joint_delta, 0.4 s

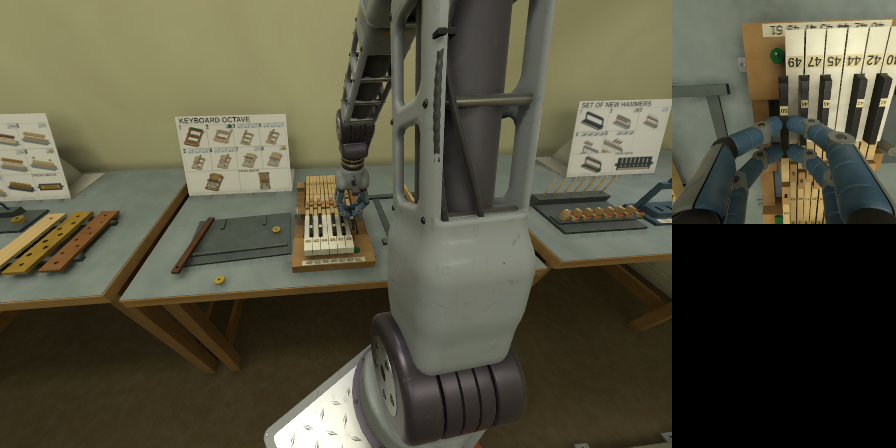R joints 26 21 120 -1 39 -85, 702 -204 108, 0 -1 -100, 50 86 -1, 3, tips 18 -9 145, 18 10 146, -18 10 146, -18 -9 146. Torso joints 385. Base. Head -35 43. Camera 289 142 542, 60 -42 -68, -58 -82 0

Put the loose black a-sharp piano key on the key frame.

R500520509499470501497t500512495i500480489m500479489r500519490 B500500500
